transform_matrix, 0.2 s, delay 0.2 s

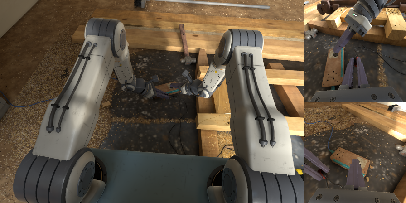R 832 -66 76, 56 56 -61, 70 -71 0, 0. L 749 -32 85, 24 -73 -65, -95 -32 0, 8. Camera 231 5 778, 56 4 -82, 7 -100 0
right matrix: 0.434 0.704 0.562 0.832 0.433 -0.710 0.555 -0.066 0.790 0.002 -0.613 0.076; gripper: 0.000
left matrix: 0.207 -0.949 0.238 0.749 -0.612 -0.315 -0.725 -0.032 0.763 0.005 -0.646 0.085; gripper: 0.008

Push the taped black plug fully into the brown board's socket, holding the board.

right matrix: 0.434 0.704 0.562 0.830 0.433 -0.710 0.555 -0.066 0.790 0.003 -0.613 0.079
left matrix: 0.246 -0.923 0.297 0.829 -0.596 -0.386 -0.704 0.025 0.764 -0.004 -0.645 0.076; gripper: 0.000
